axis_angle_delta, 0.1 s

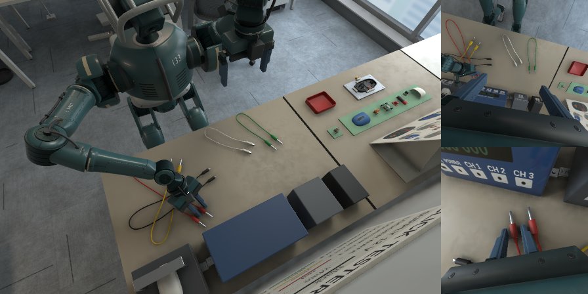R 556 -63 16, 50 28 -82, 49 -87 0, 27. L 376 177 387, 0 0 -100, 0 100 0, 110. Base. Camera 769 -85 813, -44 21 -87, 44 90 0

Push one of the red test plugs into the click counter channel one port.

right position: 0.1 0.1 -0.4; rotation: 0.03 -0.03 -1.00 0.5; gripper: 0.0
left position: 0.1 0.0 0.0; rotation: -0.30 0.95 0.05 0.1
base: 0.0 0.0 0.0
